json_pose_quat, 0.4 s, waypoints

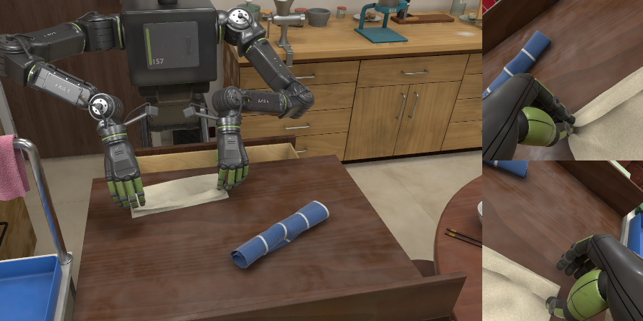R 558 -132 844, -1 11 -99, 99 13 0, 40, tips 15 19 124, 21 74 125, 4 74 125, -12 75 122, -28 76 109. L 526 83 823, 1 -12 -99, -100 -4 0, 0, tips 14 -40 125, 22 -48 125, 4 -48 126, -12 -47 122, -28 -49 109. Base. Camera 1435 -62 1496, -82 18 -54, 20 98 1
{"right": {"position": [0.558, -0.132, 0.844], "rotation": [0.041, -0.659, -0.750, -0.039], "gripper": 0.040, "thumb": [0.015, 0.019, 0.124], "index": [0.021, 0.074, 0.125], "middle": [0.004, 0.074, 0.125], "ring": [-0.012, 0.075, 0.122], "little": [-0.028, 0.076, 0.109]}, "left": {"position": [0.526, 0.083, 0.823], "rotation": [0.041, 0.719, -0.692, 0.044], "gripper": 0.000, "thumb": [0.014, -0.040, 0.125], "index": [0.022, -0.048, 0.125], "middle": [0.004, -0.048, 0.126], "ring": [-0.012, -0.047, 0.122], "little": [-0.028, -0.049, 0.109]}, "base": [0.000, 0.000, 0.000]}

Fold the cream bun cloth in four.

{"right": {"position": [0.557, -0.133, 0.845], "rotation": [0.042, -0.657, -0.752, -0.038], "little": [-0.028, 0.077, 0.109]}, "left": {"position": [0.527, 0.082, 0.838], "rotation": [0.040, 0.714, -0.697, 0.043], "thumb": [0.016, -0.053, 0.121], "index": [0.021, -0.041, 0.123], "middle": [0.004, -0.045, 0.125], "little": [-0.028, -0.050, 0.109]}}
